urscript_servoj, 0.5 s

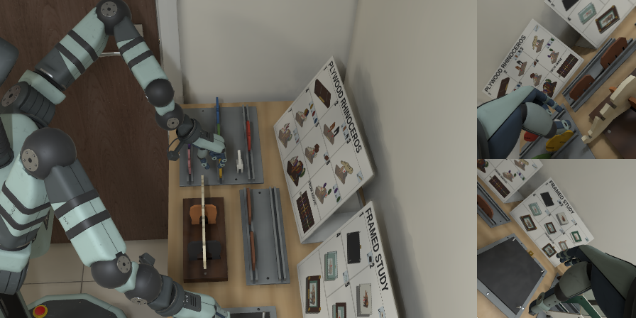R joints 156 -14 -45 126 -45 -4 -11, 455 -308 258, 0 0 -100, 100 0 0, 81, tips 13 -10 103, 18 89 104, 3 90 105, -11 90 102. L joints 124 44 49 122 51 25 -19, 503 199 132, 3 -2 -100, -100 0 -3, 10, tips 12 -23 105, 13 -55 106, 6 -37 63, -8 -34 55. Torso joints 726. Base. Camera 473 -968 1522, 5 65 -76, 100 -7 1
servoj([2.7208, -0.2496, -0.7818, 2.1935, -0.7812, -0.0666, -0.1988]) # right
rq_move(0) # right
set_thumb([0.013, -0.010, 0.103]) # right
set_index([0.018, 0.089, 0.104]) # right
set_middle([0.003, 0.090, 0.105]) # right
set_ring([-0.011, 0.090, 0.102]) # right
servoj([2.1597, 0.7638, 0.8593, 2.1234, 0.8884, 0.4328, -0.3320]) # left
rq_move(223) # left
set_thumb([0.012, -0.023, 0.105]) # left
set_index([0.013, -0.055, 0.106]) # left
set_middle([0.006, -0.037, 0.063]) # left
set_ring([-0.008, -0.034, 0.055]) # left
set_torso([0.726])
set_base([0.000, 0.000, 0.0000])

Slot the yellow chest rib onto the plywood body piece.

servoj([2.7197, -0.2487, -0.7819, 2.1932, -0.7806, -0.0654, -0.1994]) # right
servoj([2.1114, 0.9664, 0.7742, 1.9771, 0.7351, 0.3781, -0.6955]) # left
set_thumb([0.013, -0.023, 0.105]) # left
set_ring([-0.008, -0.034, 0.054]) # left
set_base([0.000, 0.000, 0.0001])
